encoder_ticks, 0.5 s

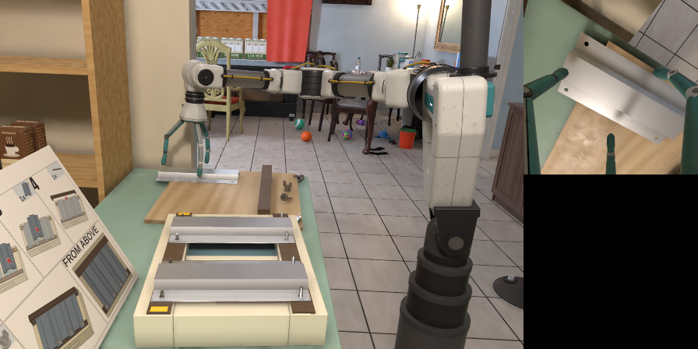R joints 91 39 -81 75 84 -90 -155, 744 -284 50, 7 4 -100, -98 -17 -8, 156, tips 0 -84 200, 73 42 199, -73 42 200. Torso joints 260. Base. Camera 256 992 483, 18 -93 -32, -98 -21 4
3083,2490,1131,2900,2999,1029,289,156,0,-84,200,73,42,199,-73,42,200,260,0,0,2048

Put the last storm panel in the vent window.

3083,2476,1125,2875,2976,1040,277,156,0,-84,200,73,42,199,-73,43,199,260,0,0,2048
